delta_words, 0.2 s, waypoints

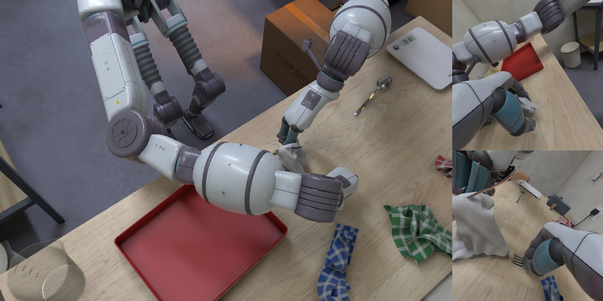R 256 920 388, 1 100 0, 79 0 61, 0, tips 18 50 153, 28 58 152, 6 59 151. L 180 877 556, 0 100 -1, 64 0 77, 37, tips 21 -30 153, 30 -86 155, 6 -90 154. Base. Camera 1790, 0 87 50, 100 0 0

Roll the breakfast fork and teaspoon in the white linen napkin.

R down 29 near 5 tipaway 0t506525491i501492496m500498499 L down 2 near 1 tipaway 0 close 1t500501501i500500500m500503500 B500500500
